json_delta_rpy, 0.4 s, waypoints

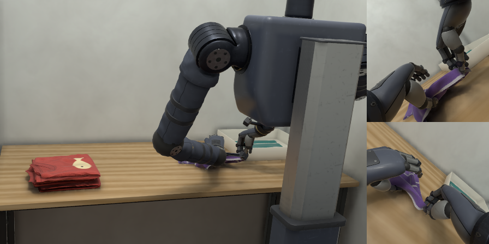R 549 -143 62, 5 10 -99, 98 17 7, 0, tips 16 46 123, 21 59 125, 4 56 125, -12 54 122, -28 56 110. L 581 -47 63, 67 -29 -68, -65 20 -73, 62, tips 15 -8 124, 21 -85 126, 4 -85 125, -12 -86 121, -28 -88 109. Base. Camera -979 650 610, 92 -32 -24, -31 -95 7

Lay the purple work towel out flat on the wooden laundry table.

{"right": {"position": {"x": 0.0, "y": 0.1, "z": 0.1}, "thumb": {"thumb_x": 0.3, "thumb_y": 10.1, "thumb_z": -4.0}, "index": {"index_x": -0.5, "index_y": -4.7, "index_z": -1.1}, "middle": {"middle_x": 0.3, "middle_y": -2.9, "middle_z": -1.2}, "little": {"little_x": 0.0, "little_y": 0.3, "little_z": 0.0}}, "left": {"position": {"x": 10.0, "y": 64.8, "z": 9.9}, "rotation": {"roll": 0.0, "pitch": -0.1, "yaw": 5.0}, "grip": 0.64, "thumb": {"thumb_x": 0.0, "thumb_y": -0.1, "thumb_z": 0.0}, "index": {"index_x": -0.1, "index_y": 0.3, "index_z": -0.1}, "ring": {"ring_x": 0.0, "ring_y": -0.2, "ring_z": 0.0}, "little": {"little_x": 0.1, "little_y": -0.2, "little_z": 0.0}}, "base": {"forward": 0.1, "left": 0.0, "turn_left": 0.0}}
